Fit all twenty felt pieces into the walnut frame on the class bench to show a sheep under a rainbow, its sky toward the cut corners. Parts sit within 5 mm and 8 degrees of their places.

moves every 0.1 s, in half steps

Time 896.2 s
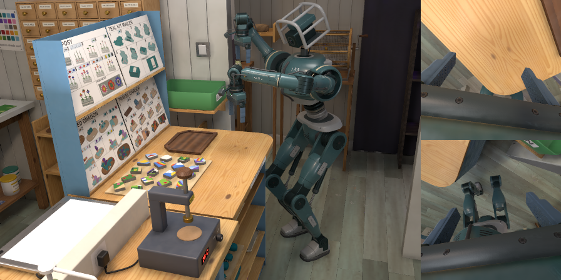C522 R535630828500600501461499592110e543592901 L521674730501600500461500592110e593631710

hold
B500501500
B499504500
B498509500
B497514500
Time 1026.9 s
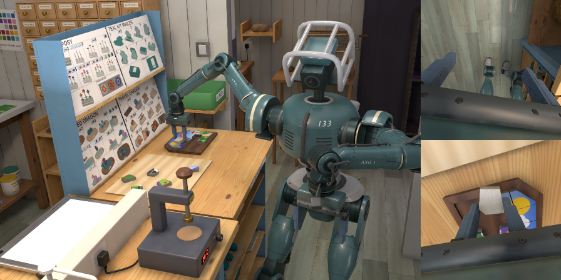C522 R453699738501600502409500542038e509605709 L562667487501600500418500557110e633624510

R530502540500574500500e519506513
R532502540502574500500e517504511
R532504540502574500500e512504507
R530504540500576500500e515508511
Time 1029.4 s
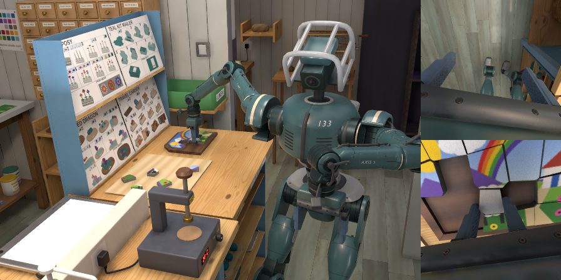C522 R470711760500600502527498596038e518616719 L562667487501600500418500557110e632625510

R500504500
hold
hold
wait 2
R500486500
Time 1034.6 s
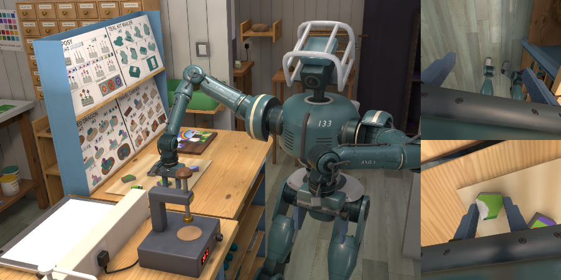C522 R450712627499600501408499538042e476609678 L562667487501600500418500557110e633625510

R500476502
R503458514500502500500
R506448530502508500500e537460520
R509460556502516500500e546456528
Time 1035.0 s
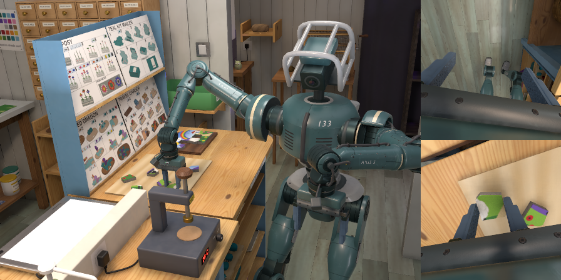C522 R451704631499600501409498541042e481604681 L562667487501600500418500557110e632625510

R512480581500524500500e552462535
R514490603500528498500e558464541
R516492615500532498500e564466539
R516492617502534500500
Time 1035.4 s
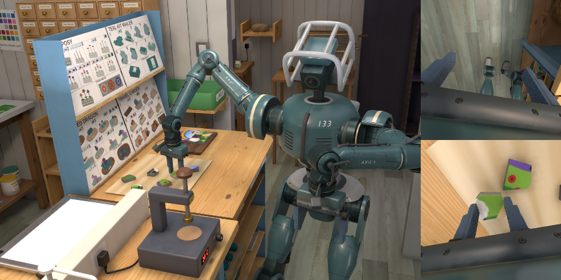C522 R454701652499600501419499559042e494596690 L562667487501600500418500557110e632625510

R516494619502534500500
R516494619502532500500
R516496619502534500500
R516496619502534500500
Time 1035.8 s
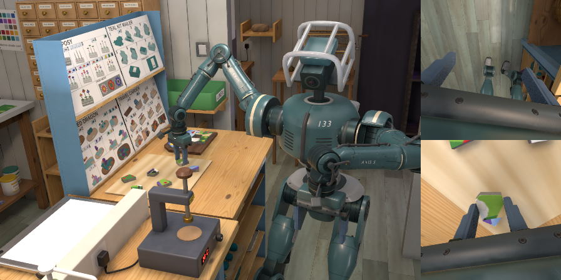C522 R458699678499600501437499578042e507593698 L562667487501600500418500557110e632625510

R516498619502534498500e541498526
R514500619502534498500e535504524
R514500619502534500500e533510526
R516502617500534500500e531514526
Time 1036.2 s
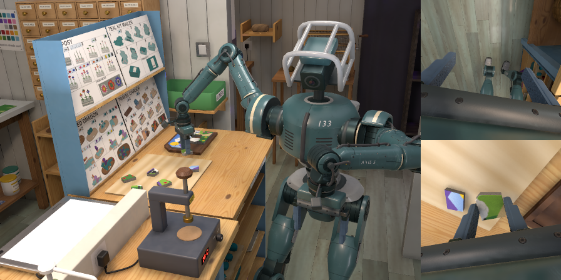C522 R461699704500600501459499591042e516594704 L562667487501600500418500557110e633625510

R516502619500534500500
R514504617502532500500
R514504619502534500500
R516506619502534500500
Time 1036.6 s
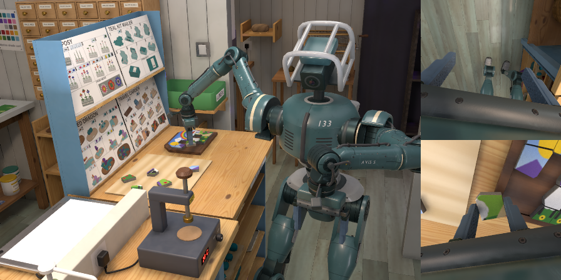C522 R465700730500600501484499599042e521600711 L562667487501600500418500557110e633625510

R514508617500534500500
R514508619500534500500e495544526
R514508617502532500500
R514510607502530500500
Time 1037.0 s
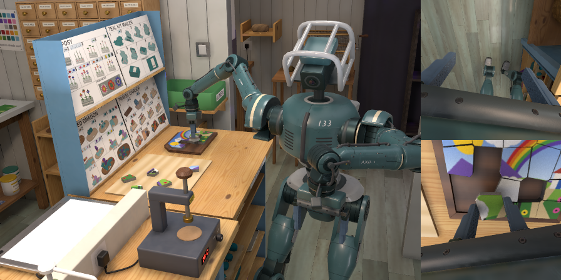C522 R469701756500600501509499600042e521610717 L562667487500600500418500557110e633624510

R511512596502528500500
R508512568502518500500
R504512540502512500500
R501508518
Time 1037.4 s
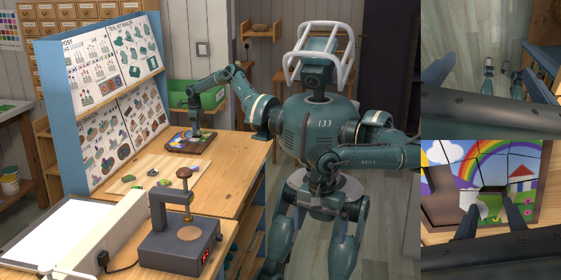C522 R472704771501600501524499597042e519620721 L562667487501600500418500557110e633624510

hold
hold
hold
R498506500
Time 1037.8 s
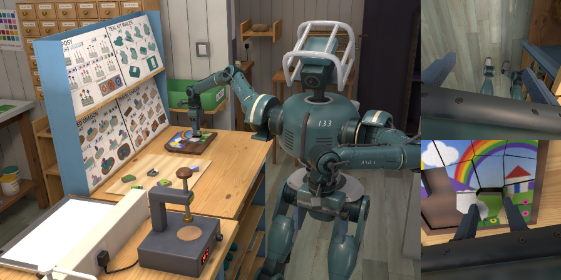C522 R472704772501600501525498597042e518621721 L562667487501600500418500557110e633624510

R496510502
R496512502500498502500
R500512502
R502514500
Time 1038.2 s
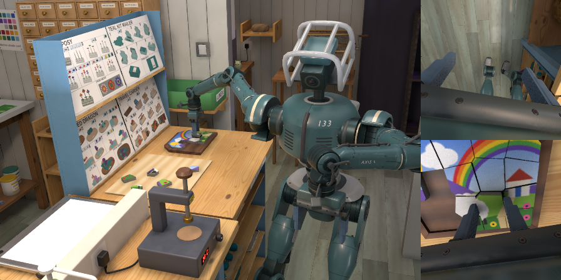C522 R471707772500600501524499597042e518623721 L562667487501600500418500557110e633624510

R500514500
R500512500
R500508500e506512506
R500506500e508512506
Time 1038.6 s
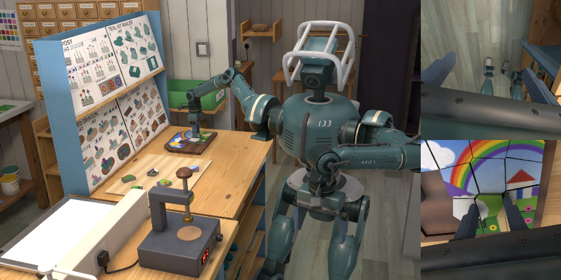C522 R471710772500600502524499597042e519625722 L562667487501600500418500557110e633625510

R500504500500500500510e506508504
Re504504502
hold
hold
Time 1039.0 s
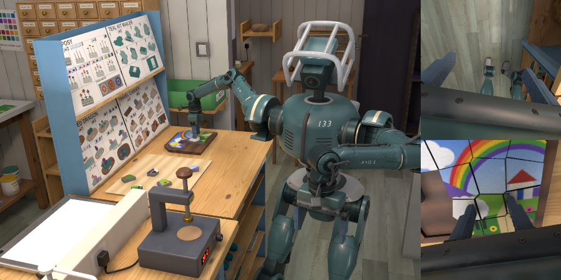C522 R471710772500600501524499597052e520626722 L562667487501600500418500557110e633625510

hold
hold
R500486500
R500474498
R493468488500502500500
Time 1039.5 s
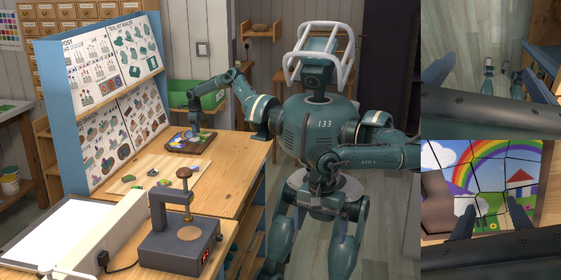C522 R471707772500600502524498597052e520624722 L562667487501600500418500557110e632625510

R485470475500504500510
R469478454500506500500
R456486432500508500500
R445490413500510500500e471460476
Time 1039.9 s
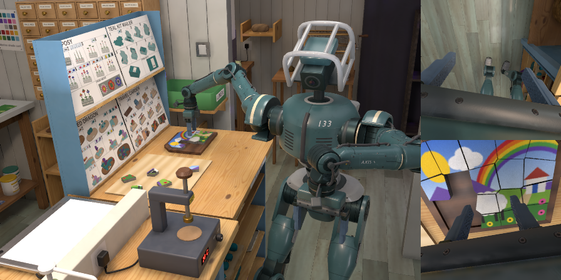C522 R466703764500600502527498596062e519617719 L562667487501600500418500557110e632625510

R439492405498512500500e462462470
R437494401498512500500
R437494401500512500500
R439494403500512500500
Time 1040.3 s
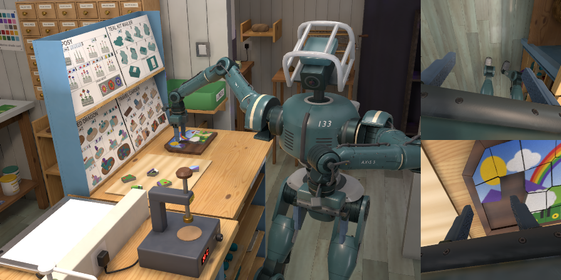C522 R451700741500600502537498593062e510610713 L562667487501600500418500557110e632625510

R439496401498512500500
R437498403498512500500
R437500401500512500500e448496465
R437500403500514500500e448498463
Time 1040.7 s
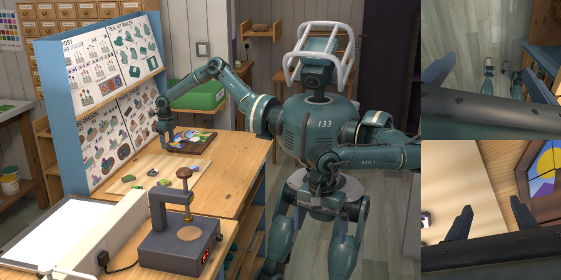C522 R437700720500600502545498589062e500608706 L562667487501600500418500557110e632625510

R437500403498514500500e450506465
R437502403498512500500e450516467
R437504403500512502500e450522467
R437506403500512502500e450528465
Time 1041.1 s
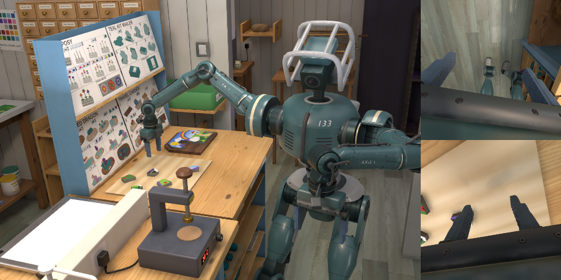C522 R423700698500600502554498584062e489611698 L562667487501600500418500557110e633624510

R437506405500512500500
R437508405500512500500
R439508407498512502500
R452508426498510502500
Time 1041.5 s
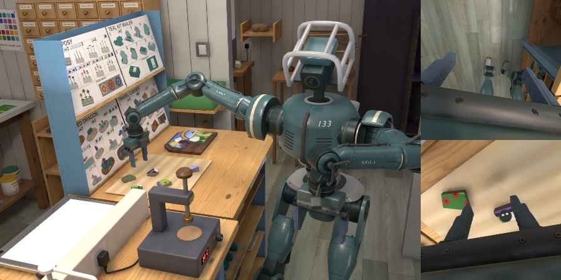C522 R409702678500600502561498579062e478621690 L562667487501600500418500557110e633625510

R463506446
R470504458500504502500
R472506463500506502500
R476510469498506500500
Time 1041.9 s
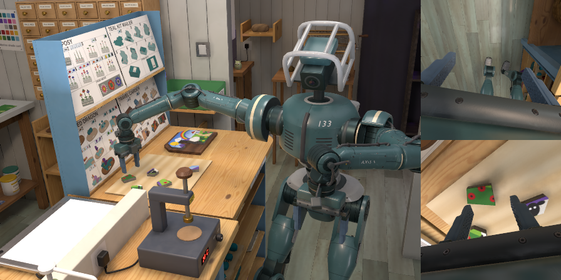C522 R402704667500600502565499576062e472632686 L562667487501600500418500557110e633625510

R485512479
hold
R498500496500500502500
hold
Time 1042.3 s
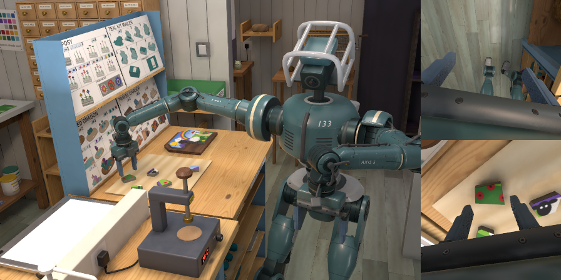C522 R400705664500600502566499575062e471633683 L562667487501600500418500557110e632625510

hold
R498512496
R498524492498498500500
R500530496
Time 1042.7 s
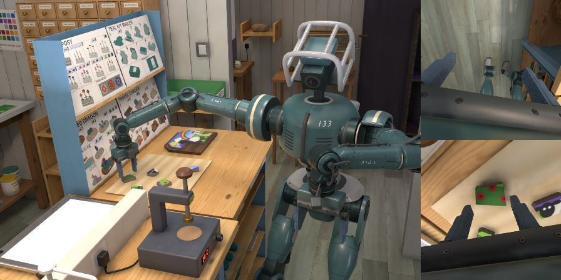C522 R400708663500600501565499576062e470633682 L562667487501600500418500557110e633625510

R500528500
R500520500
R500512500
hold
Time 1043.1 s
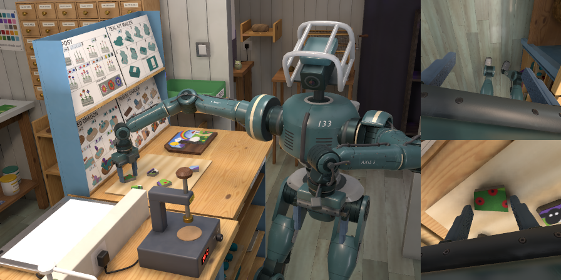C522 R400712663500600501565499576062e469635681 L562667487501600500418500557110e633625510

hold
R500500500500500500485
hold
hold
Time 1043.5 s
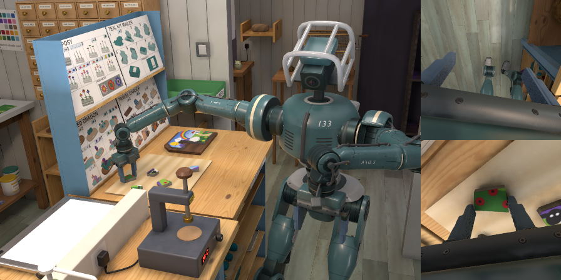C522 R400713663500600501565500576054e469635681 L562667487501600500418500557110e633625510

hold
hold
hold
R498490500
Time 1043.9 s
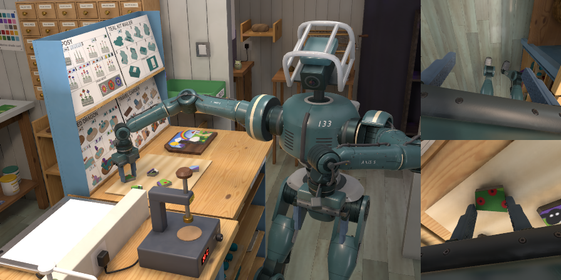C522 R400712663500600501565500576049e469635681 L562667487501600500418500557110e633625510

R500476500
R506462506500498500500e513490521
R515454511502496500500e517480527
R521460515500494500500e519466525
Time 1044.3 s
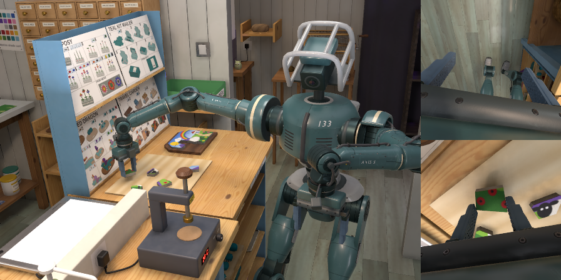C522 R401705665499600501564499577049e471632685 L562667487501600500418500557110e632625510

R527474523500492500500e523458525
R534486530500490500500
R538492536500490500500
R551492549500488500500
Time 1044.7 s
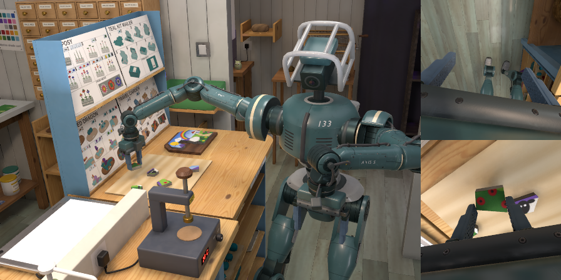C522 R408701671499600501559500581049e477623690 L562667487501600500418500557110e632625510

R566492567502482498500
R578492580502480498500
R583494584500480498500
R585496584500480498500
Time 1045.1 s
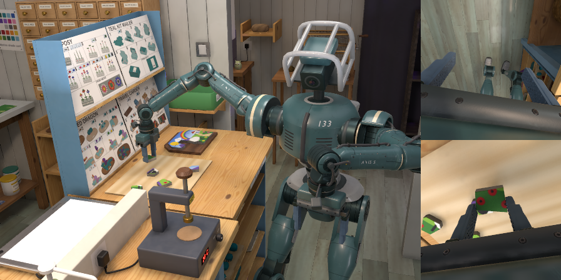C522 R424699687499600501547500588049e490610698 L562667487501600500418500557110e632625510

R583498584502478498500
R583498584502478500500
R583500584500478500500e570476530
R583502586500478498500
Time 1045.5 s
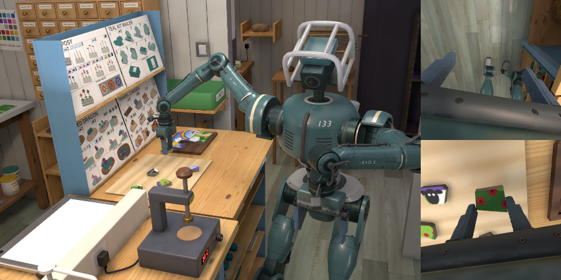C522 R442699706499600501532499595049e505603706 L562667487501600500418500557110e632625510

R583504584502478498500
R581506584502480498500e565494525
R581508584500480500500e563496521
R576510578500480500500
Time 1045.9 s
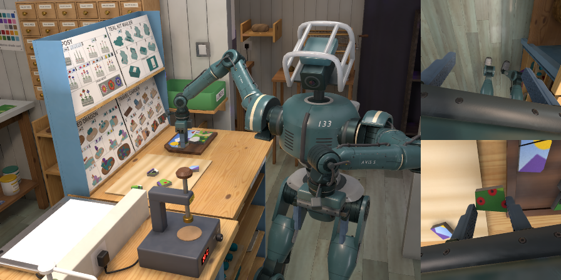C522 R461700724499600501517499599049e520602712 L562667487501600500418500557110e632625510

R570512570500482498500e545500512
R555514555500486498500e518492499
R536516538502490500500e504494498
R519514519
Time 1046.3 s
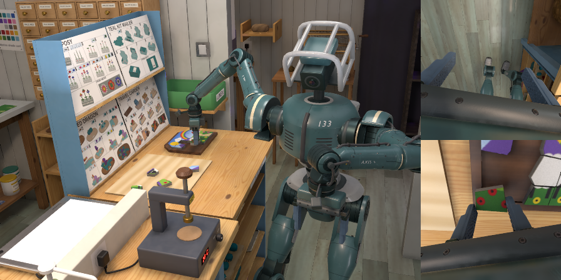C522 R473704736499600501506499600049e527602713 L562667487500600500418500557110e632625510

hold
hold
hold
R500500500
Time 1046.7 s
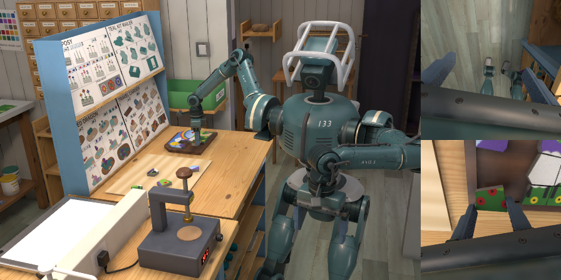C522 R474704737499600501505499600049e527602713 L562667487501600500418500557110e632625510

R500502502
R498508502
R498514502
R498516502500502498500
